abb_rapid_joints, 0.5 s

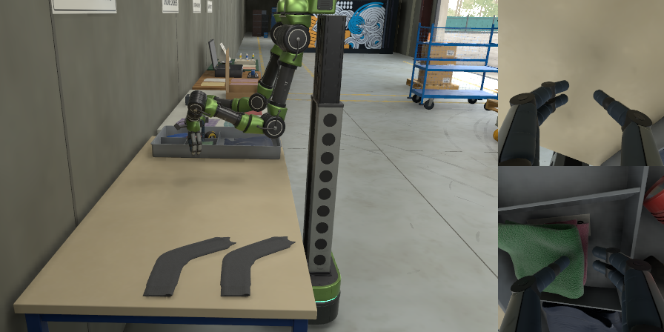R joints 19 13 80 50 -105 81, 526 -260 871, 1 19 -98, -2 -98 -19, 34, tips 0 -26 145, 12 25 146, -12 24 146. L joints 13 7 109 38 -103 114, 504 256 973, -1 3 -100, 41 -91 -3, 36, tips 0 27 146, 12 -26 146, -12 -27 146. Torso joints 713. Base. Camera 285 2170 1556, -1 -95 -32, -100 1 2
T_ROB_R: MoveAbsJ [18.8,13.1,79.8,50.0,-105.4,80.7], vmax, fine, tool0;
T_ROB_R: g_MoveTo 33.6;
T_ROB_R: Set_thumb [0.0,-25.9,145.4];
T_ROB_R: Set_index [11.5,25.0,146.5];
T_ROB_R: Set_middle [-11.5,24.4,146.3];
T_ROB_L: MoveAbsJ [13.2,6.6,108.8,38.5,-103.2,114.0], vmax, fine, tool0;
T_ROB_L: g_MoveTo 36.4;
T_ROB_L: Set_thumb [0.0,27.3,145.7];
T_ROB_L: Set_index [11.5,-25.8,146.2];
T_ROB_L: Set_middle [-11.5,-26.6,146.5];
Set_torso [712.8];
Set_base [0.0,0.0,0.0];

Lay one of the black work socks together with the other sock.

T_ROB_R: MoveAbsJ [17.3,12.5,88.6,49.1,-109.0,87.8], vmax, fine, tool0;
T_ROB_R: g_MoveTo 44.4;
T_ROB_R: Set_thumb [0.0,-31.5,145.7];
T_ROB_R: Set_index [11.5,30.0,146.5];
T_ROB_R: Set_middle [-11.5,30.4,146.3];
T_ROB_L: g_MoveTo 36.1;
T_ROB_L: Set_thumb [0.0,27.1,145.7];
T_ROB_L: Set_index [11.5,-25.7,146.3];
T_ROB_L: Set_middle [-11.5,-26.4,146.4];
